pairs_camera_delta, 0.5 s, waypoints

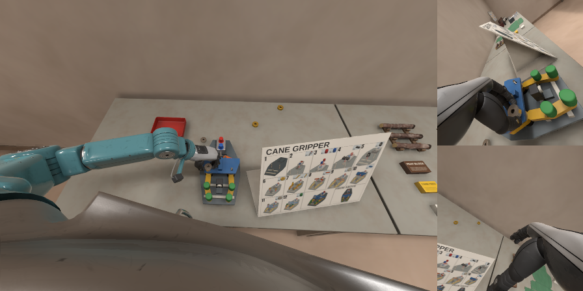R 450 -102 220, 0 54 84, 26 -81 52, 96, tips 15 -12 123, 21 106 124, 4 106 125. L -39 80 607, -1 54 84, -93 31 -21, 22, tips 15 -27 124, 24 -64 125, 6 -64 125. Base. Head 15 57. Camera 1427, 0 -54 -84

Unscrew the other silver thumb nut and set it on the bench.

R: position x=+0 y=+0 z=+0 rotation rx=+0.1 ry=+0.1 rz=+0.0 | L: position x=+0 y=-2 z=-2 rotation rx=+0.6 ry=-21.9 rz=-34.8 grip=-15 thumb thumb_x=+2 thumb_y=-18 thumb_z=-5 index index_x=-1 index_y=+9 index_z=-2 middle middle_x=-1 middle_y=+10 middle_z=-4 | base forward=+0 left=+0 turn_left=+0.0 | head pan=-0.1 tilt=+0.0
